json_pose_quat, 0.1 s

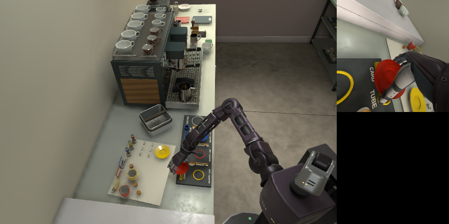R 374 -407 28, 2 0 -100, 94 33 2, 81, tips 9 -17 100, 18 88 104, 3 87 103, -12 84 102, -24 94 81. Base. Camera 532 207 1208, -14 -66 -74, -96 28 -8
{"arm": {"position": [0.374, -0.407, 0.028], "rotation": [0.009, 0.579, 0.815, 0.009], "gripper": 0.081, "thumb": [0.009, -0.017, 0.100], "index": [0.018, 0.088, 0.104], "middle": [0.003, 0.087, 0.103], "ring": [-0.012, 0.084, 0.102], "little": [-0.024, 0.094, 0.081]}, "base": [0.000, 0.000, 0.000]}

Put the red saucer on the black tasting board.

{"arm": {"position": [0.326, -0.429, 0.030], "rotation": [0.009, 0.611, 0.792, 0.009], "gripper": 0.077, "thumb": [0.008, -0.010, 0.103], "index": [0.018, 0.086, 0.104], "middle": [0.003, 0.084, 0.103], "ring": [-0.011, 0.080, 0.103], "little": [-0.024, 0.095, 0.080]}}
